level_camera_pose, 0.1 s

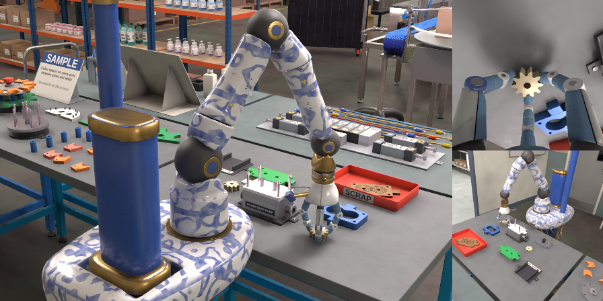R 256 757 1368, 1 100 0, 22 0 98, 39, tips 0 -31 146, 22 15 146, -21 14 145. Base. Camera 784, 0 36 93, 100 -1 0
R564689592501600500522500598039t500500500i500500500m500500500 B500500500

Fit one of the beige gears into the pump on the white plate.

R563681593501600500522500598024t500515495i489489494m511489494
